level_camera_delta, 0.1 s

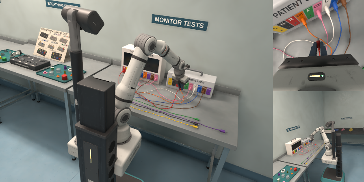R 379 647 1297, 30 91 29, 69 0 -72, 11. Base. Camera 1557, 3 47 88, 100 -7 0

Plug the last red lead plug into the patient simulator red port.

R488509544501481500489 B500500500
